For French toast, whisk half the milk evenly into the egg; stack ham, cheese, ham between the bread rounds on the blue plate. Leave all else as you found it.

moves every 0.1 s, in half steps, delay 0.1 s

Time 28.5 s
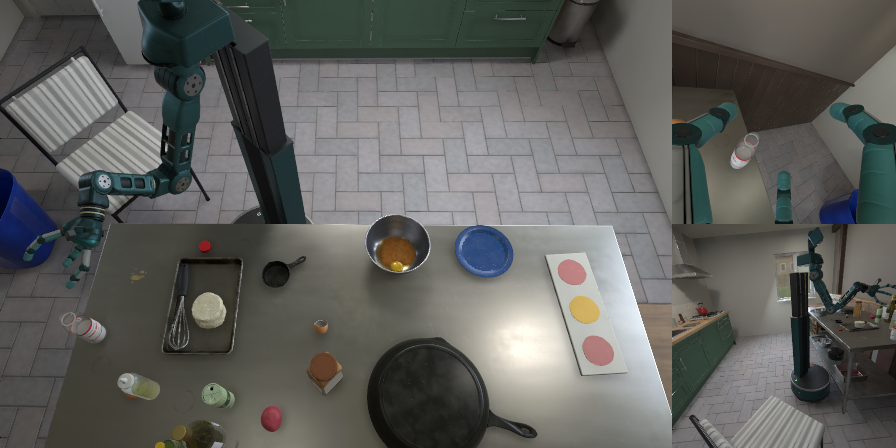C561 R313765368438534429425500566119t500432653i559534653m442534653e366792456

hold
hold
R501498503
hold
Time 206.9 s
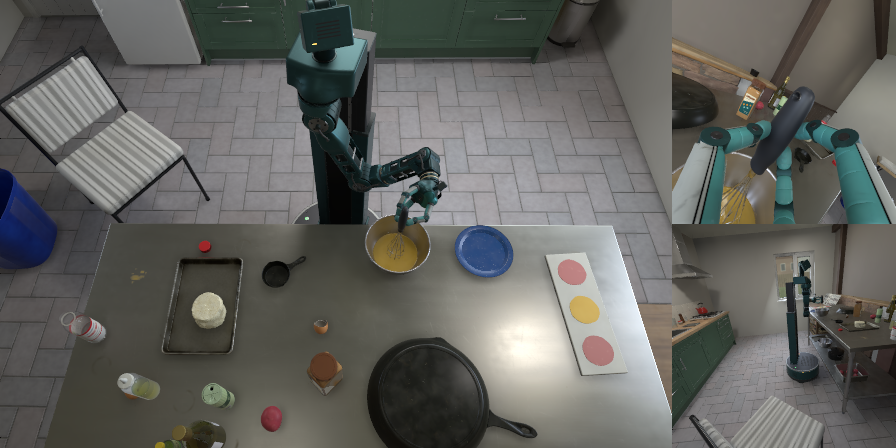C561 R546793418434496425425500566027t500475651i517510650m483510650e519834483

Ri500493499m501492498
Ri499493498m501492498
Ri499493498m501492498
Ri499493498m501492498
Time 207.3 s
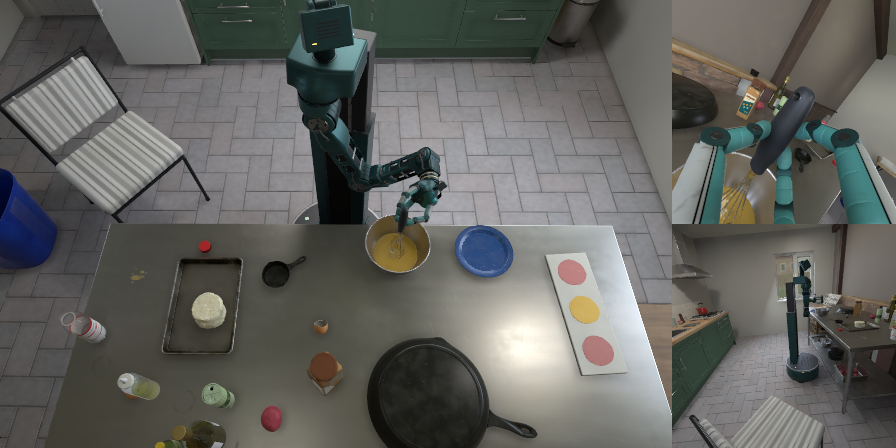C561 R546793418434496425425500566027t500475651i517510650m483510650e519834483

Ri500493499m501492498
Ri500493499m501492498
Ri500493499m501492498
Ri499493498m501492498
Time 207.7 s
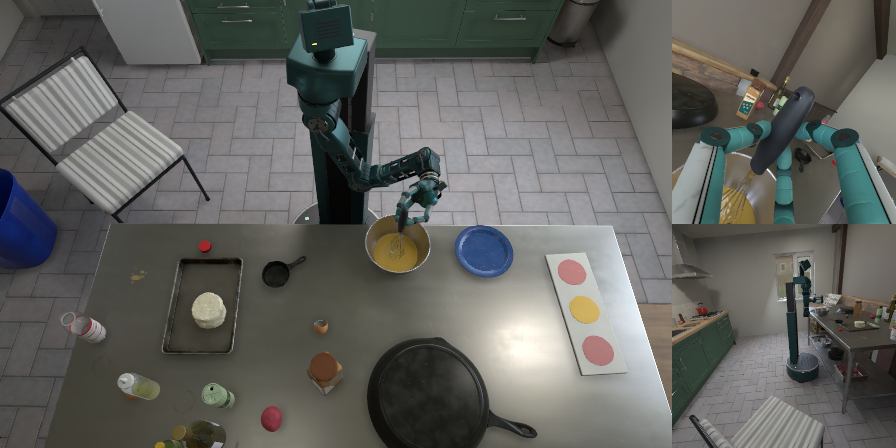C561 R546793418434496425425500566027t500475651i517510650m483510650e519834483

Ri499493498m501492498
Ri499493498m501492498
Ri500493499m501492498
Ri500493499m501492498
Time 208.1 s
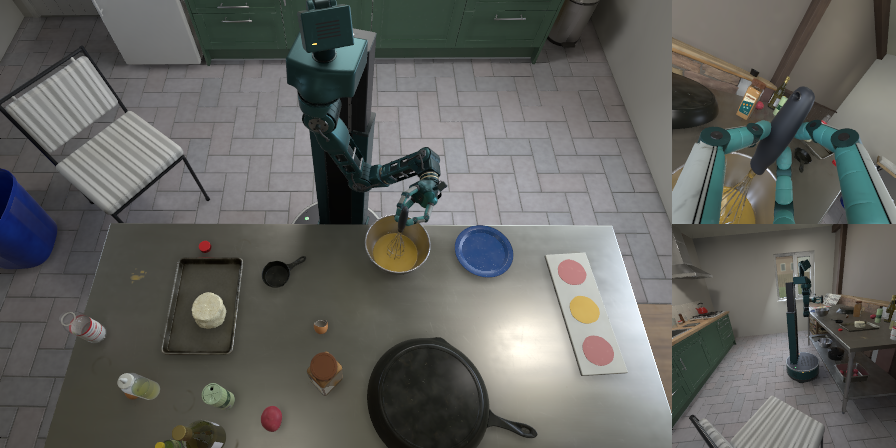C561 R546793418434496425425500566027t500475651i517510650m483510650e519834483

Ri500493499m501492498
Ri499493498m501492498
Ri499493498m501492498
Ri499493498m501492498
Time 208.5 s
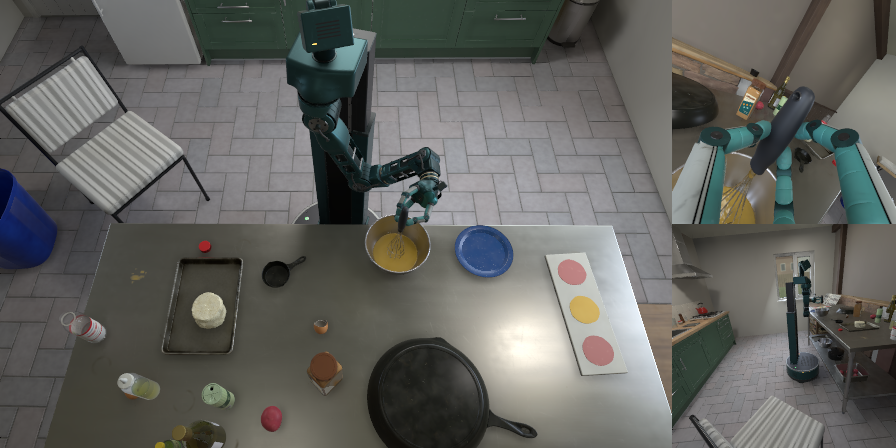C561 R546793418434496425425500566027t500475651i517510650m483510650e519834483

Ri500493499m501492498
Ri500493499m501492498
Ri500493499m501492498
Ri499493498m501492498
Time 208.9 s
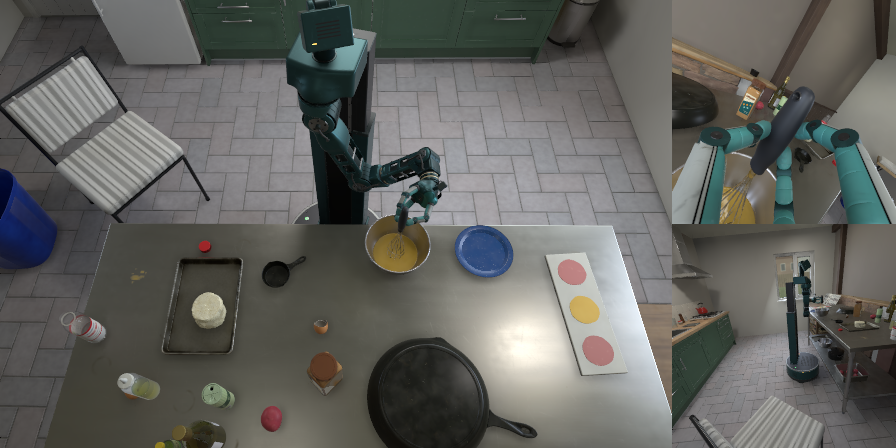C561 R546793418434496425425500566027t500475651i517510650m483510650e519834483

Ri499493498m501492498
Ri499493498m501492498
Ri500493499m501492498
Ri500493499m501492498
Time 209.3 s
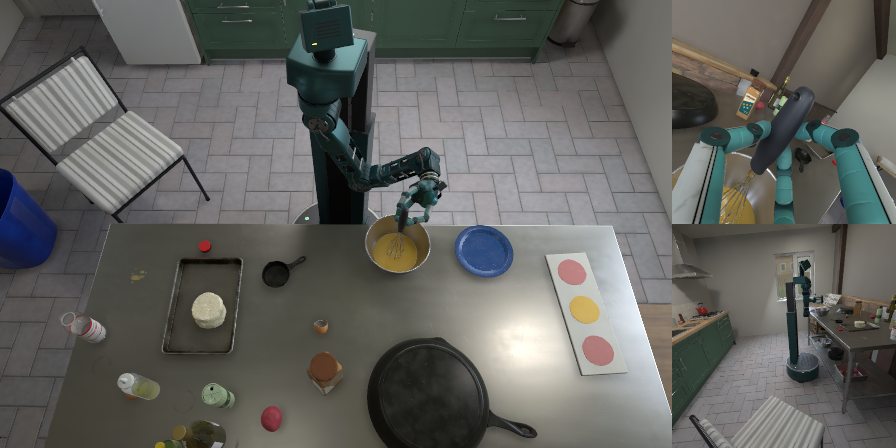C561 R546793418434496425425500566027t500475651i517510650m483510650e519834483

Ri500493499m501492498
Ri499493498m501492498
Ri499493498m501492498
Ri499493498m501492498
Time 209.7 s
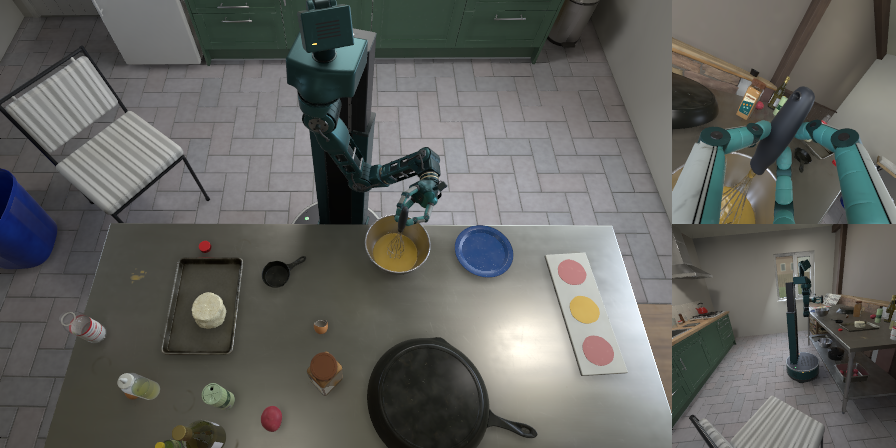C561 R546793418434496425425500566027t500475651i517510650m483510650e519834483

Ri500493499m501492498
Ri500493499m501492498
R500496500i500493499m501492498
R500472500i499493499m501492498
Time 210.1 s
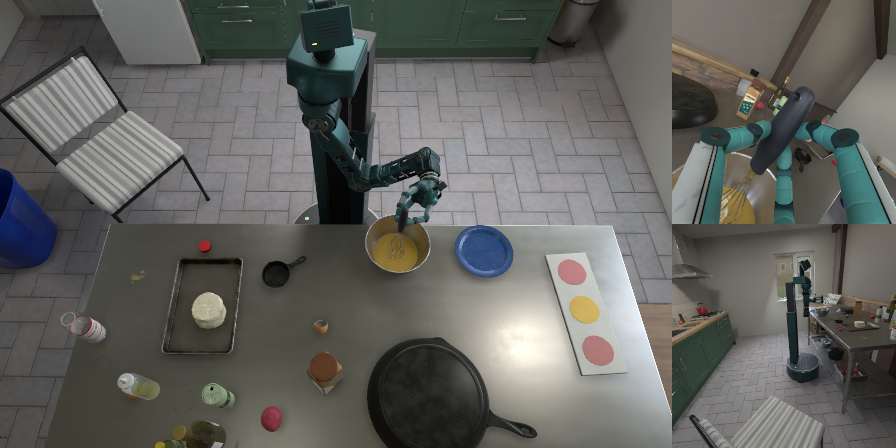C561 R546793418434496425425500566027t500475651i517510650m483510650e519834483

R500446500i499493498m501492498
R500432500i499493498m501492498
R500434500i499493498m501492498
R498458499i500493499m501492498
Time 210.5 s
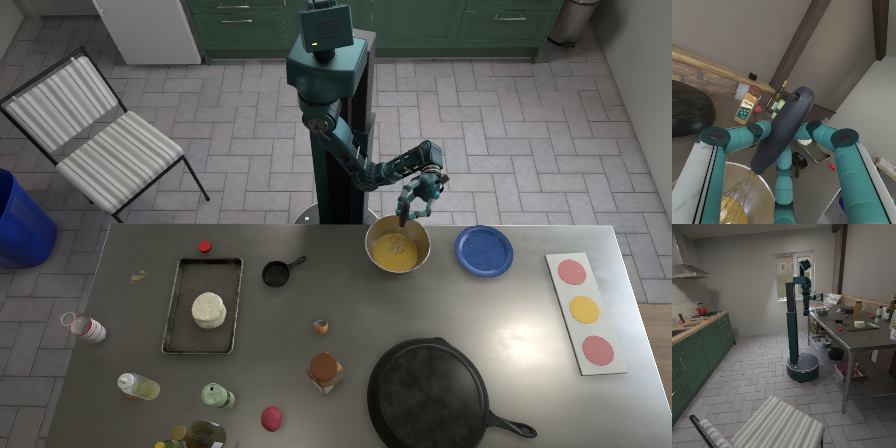C561 R546783418434496425425500566027t500475651i517510650m483510650e524832482

R498484499i500493499m501492498
Ri500493499m501492498
Ri499493498m501492498
Ri499493498m501492498
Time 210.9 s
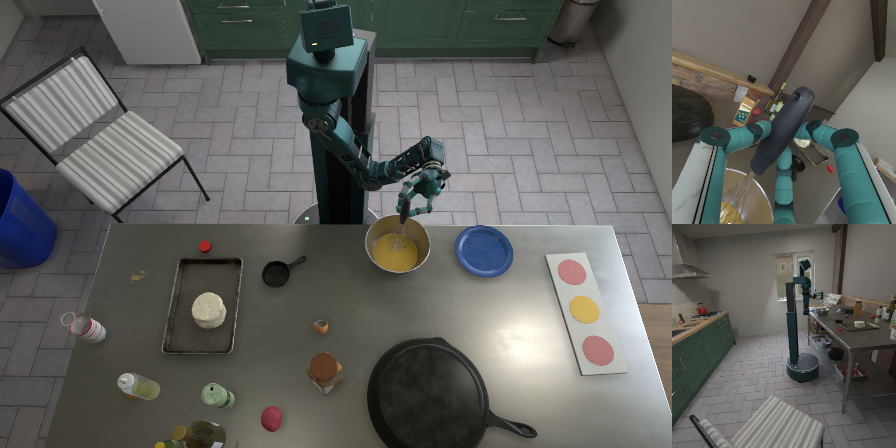C561 R546779418434496425425500566027t500475651i517510650m483510650e527830482

Ri499493498m501492498
Ri500493499m501492498
R500492500i500493499m501492498
R500452500i500493499m501492498
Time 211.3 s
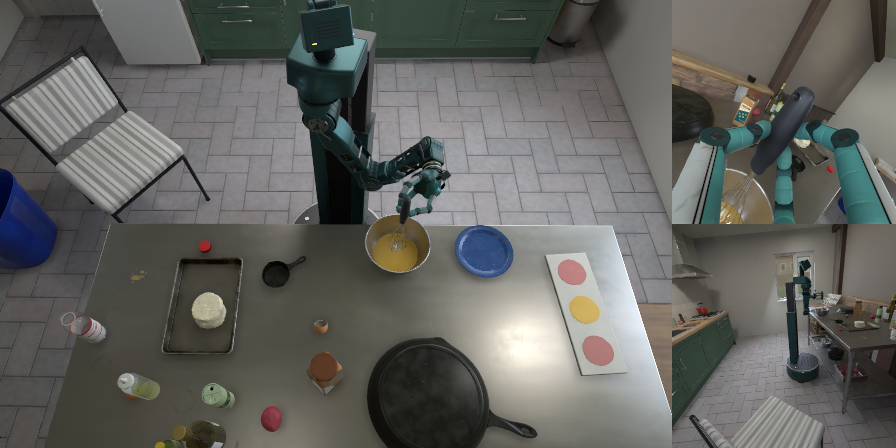C561 R546779418434496425425500566027t500475651i517510650m483510650e527830482

R499414497502500501500i499493498m501492498
R496420483507498511500i499493498m501492498
R490454468512498526500i499493498m501492498
R483492449518496540500i500493499m501492498
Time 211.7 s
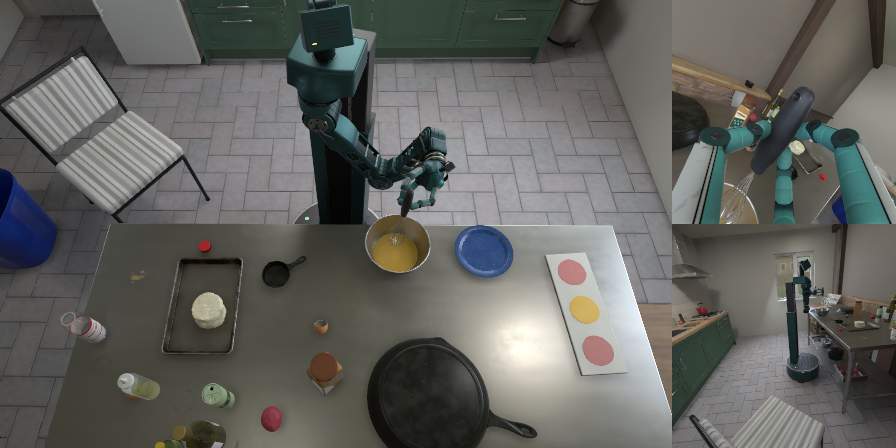C561 R546766416435495424425494565027t500475651i517510650m483510650e536824479

R477518438522496544500i500493499m501492498
R474532436522494547500i500493499m501492498
R476536437524494548500i499493498m501492498
R473534438525494547500i499493498m501492498
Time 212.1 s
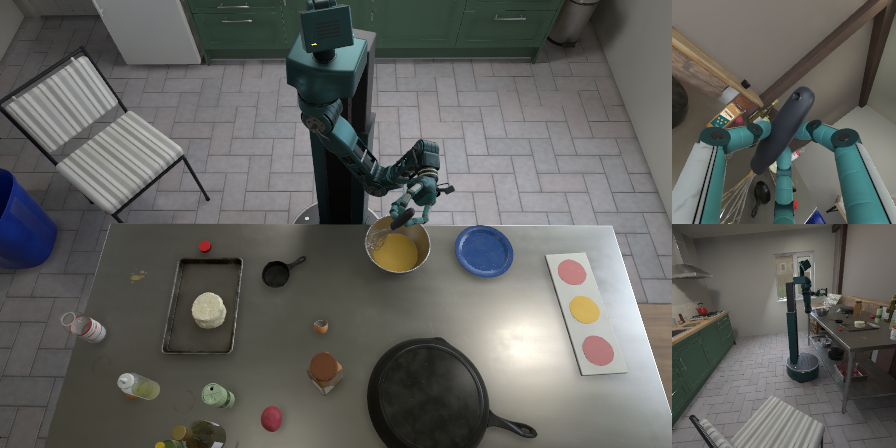C561 R542769404440486421430461560027t500475651i517510650m483510650e532825473

R471534437525492547500i499493498m501492498
R466534438525492547500i500493499m501492498
R462536436525492547500i500493499m501492498
R459536438526492545500i499493499m501492498
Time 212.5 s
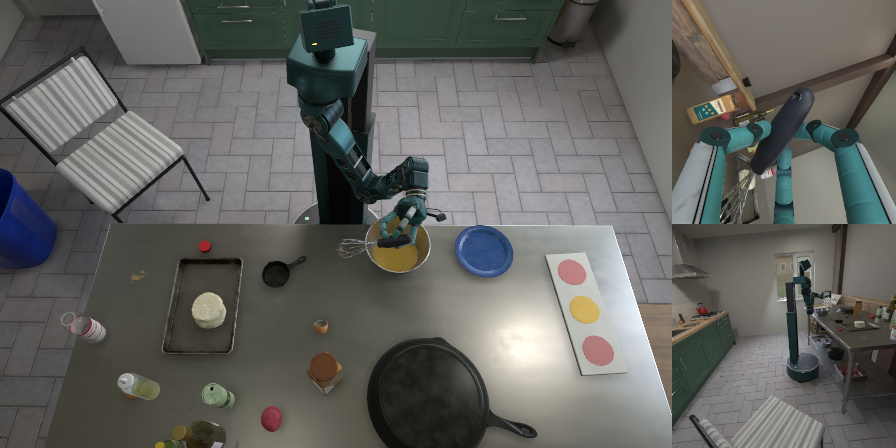C561 R536776390450482416446430547027t500475651i517510650m483510650e525829467

R456536439528490546500i499493498m501492498
R453536440529490544500i499493498m501492498
R449538439529488544500i499493498m501492498
R442538442529488544500i499493498m501492498
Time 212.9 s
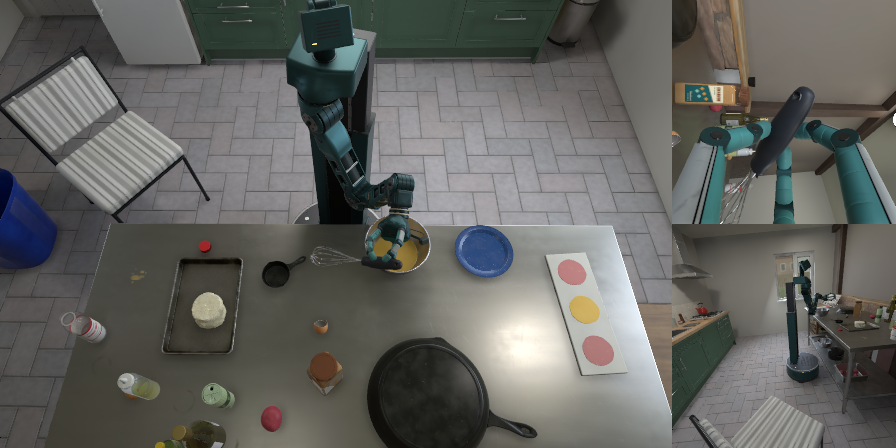C561 R527784377461485409470409528026t500475651i517510650m483510650e517830462

R437538443529488544500i499493498m501492498
R432538447530488543500i500493498m501492498
R426540448530486543500i500493498m501492498
R420540451531486541500i499493499m501492498
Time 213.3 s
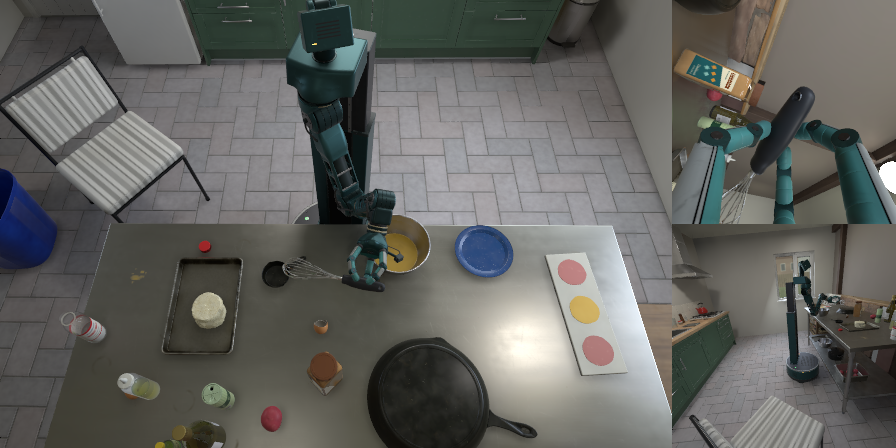C561 R514792366473494404499400507027t500475651i517510650m483510650e509831456

R415542455531486541500i499493499m501492498
R407540460534486540500i499493499m501492498
R401538466534484540500i499493498m501492498
R393538470535484539500i499493498m501492498
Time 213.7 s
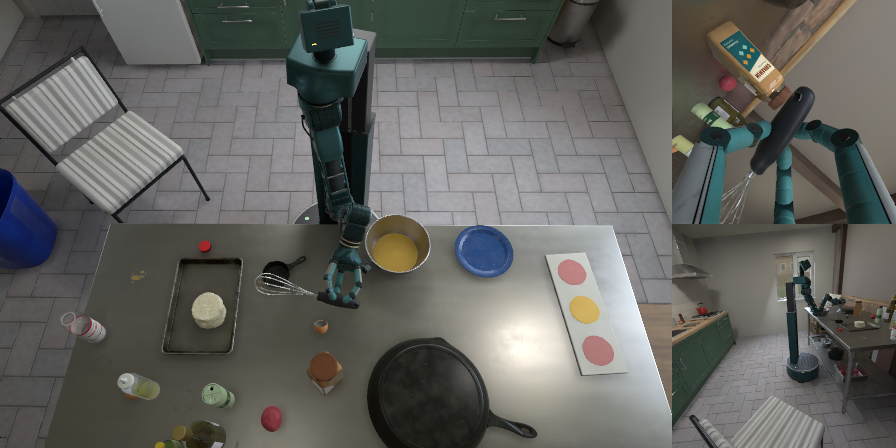C561 R496801356483510402528405486027t500475651i517510650m483510650e499831451

R387538476535484539500i499493498m501492498
R383536483536484537500i499493498m501492498
R380534491534484536500i499493498m501492498
R377534500535482534500i499493499m501492498
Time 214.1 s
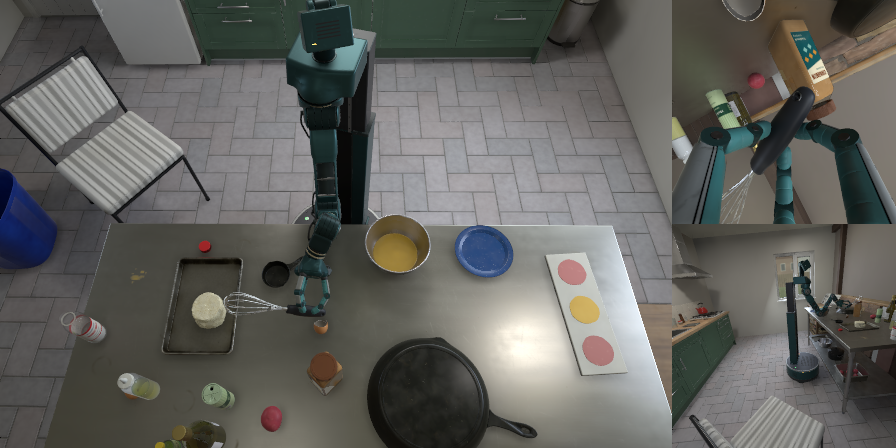C561 R472809352490530405554422469026t500475651i517510650m483510650e489829445

R374532508537482535500i499493499m501492498
R372530516540482535500i499493498m501492498
R373528521541482533500i499493498m501492498
R378526529539482532500i499493498m501492498
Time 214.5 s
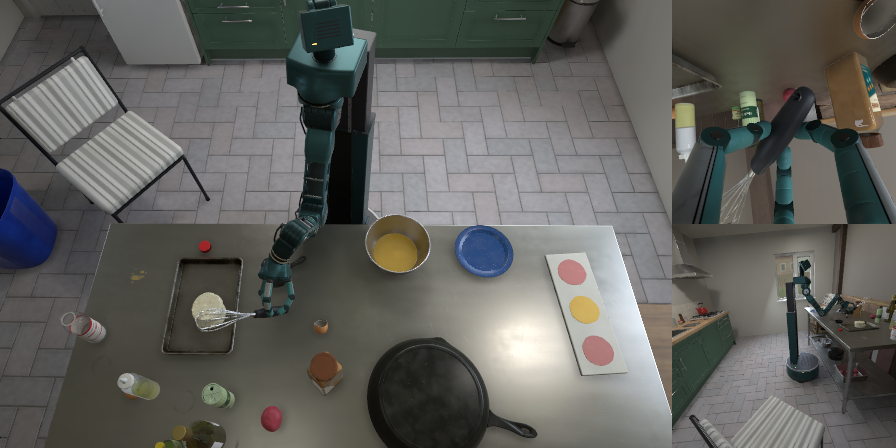C561 R446817354492552415575447461026t500475651i517510650m483510650e476825441

R379524534540482530500i499493498m501492498
R381524543541482528500i499493498m501492498
R382520548541482528500i499493498m501492498
R390518551541482528500i499493499m501492498
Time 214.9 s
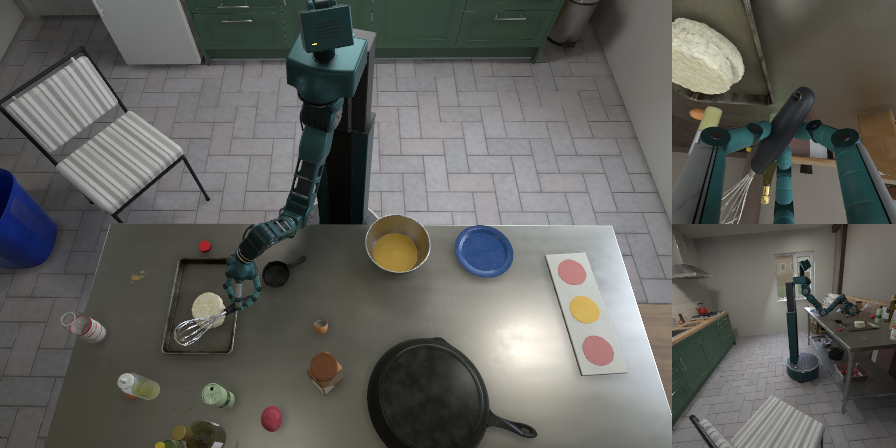C561 R421823362490573432589476461026t500475651i517510650m483510650e464821439

R393514553542482527500i499493499m501492498
R396512555543480525500i499493499m501492498
R399510559544480523500i499493498m501492498
R405508560544480523500i499493498m501492498
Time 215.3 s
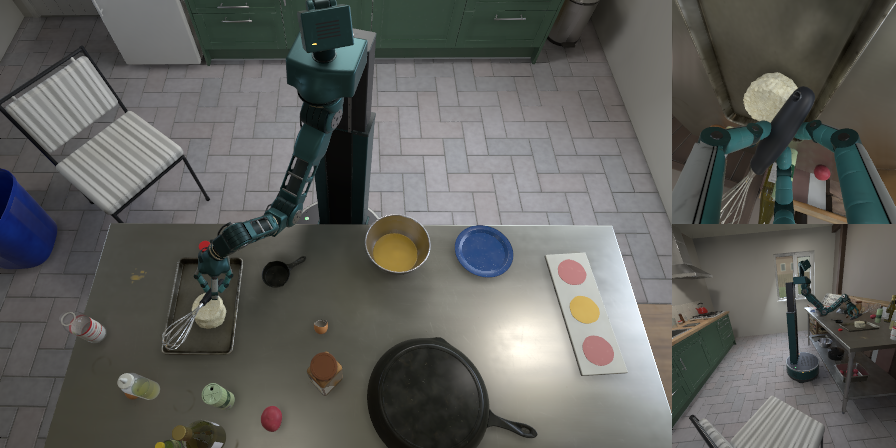C561 R398826374484588455596503471027t500475651i517510650m483510650e455816439

R409502561545480522500i499493498m501492498
R415502560545480522500i499493498m501492498
R420510556544482521500i499493498m501492498
R440542542533486516500i499493498m501492498
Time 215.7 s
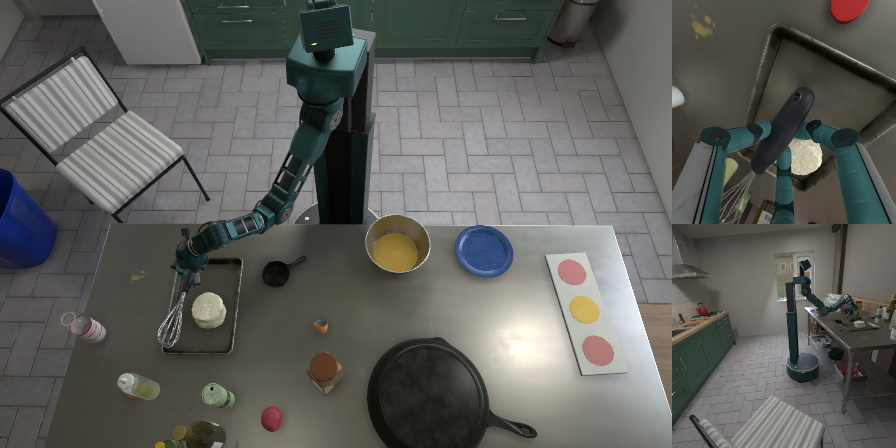C561 R379828387475595483597524490027t500475651i517510650m483510650e447812439

R462574526522490509500i499493499m501492498
R484590514i499493499m501492498
R497580505i499493498m501492498
R503550499499500502500i499493498m501492498
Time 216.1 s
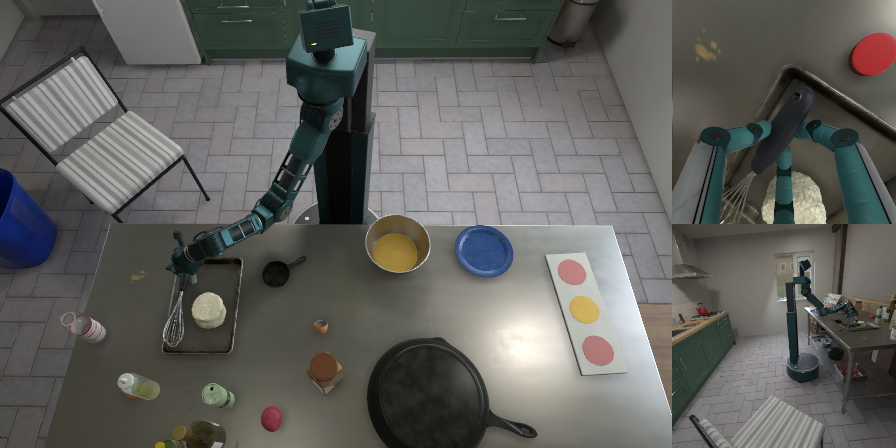C561 R372842393470595494595530499027t500475651i517510650m483510650e446814442

Ri499493498m501492498
R501500498i499493498m501492498
Ri499493498m501492498
Ri499493498m501492498
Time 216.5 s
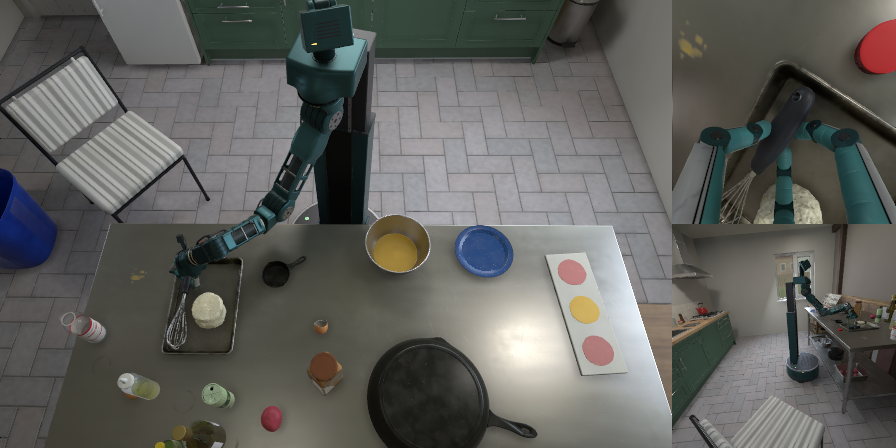C561 R372847393470595494595530499027t500475651i517510650m483510650e448816444

Ri499493499m501492498
R500498500i500493499m501492498
R497498501i499493499m501492498
Ri499493498m501492498
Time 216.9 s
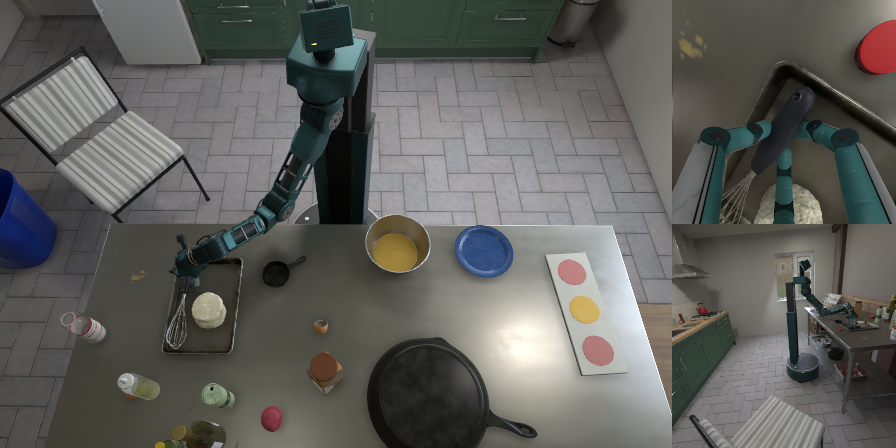C561 R372846393470595494595530499027t500475651i517510650m483510650e448816444

Ri499493498m501492498
R500498500i499493498m501492498
Ri499493498m501492498
R500504500i499493498m501492498
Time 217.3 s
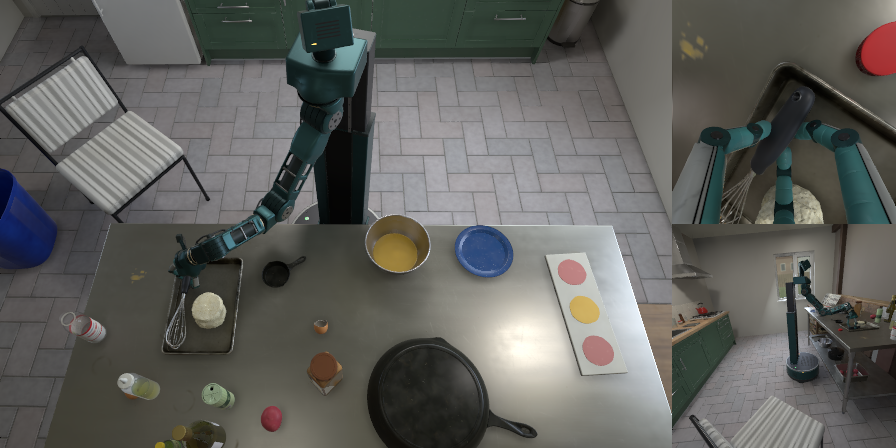C561 R372846393470595494595530499027t500475651i517510650m483510650e447816444

R500516500i499493499m501492498
R502520501i499493499m501492498
R502512501i499493499m501492498
Ri499493498m501492498
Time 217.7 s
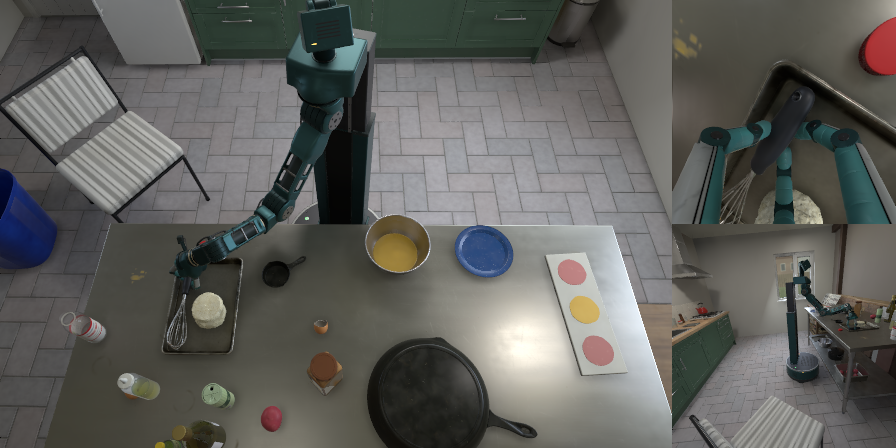C561 R372849393470595494595530499027t500475651i517510650m483510650e448817444

Ri499493498m501492498
Ri499493498m501492498
Rt500507497i500496499m501496499
Rt500501500i500500501m501500500
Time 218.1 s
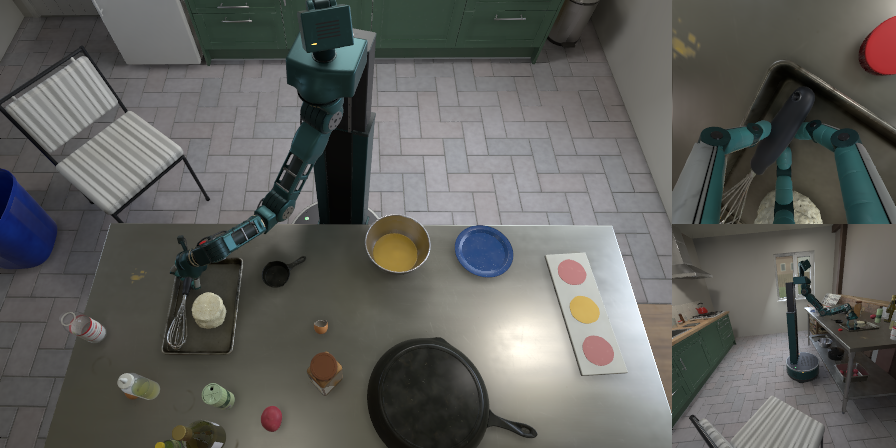C561 R372849393470595494595530499027t500475651i517510650m483510650e448817444

Rt500499500i501501500m499501500
Rt500499500i502501500m498501500
Rt500499499i502501500m498501500
Rt500498499i503502500m497502500
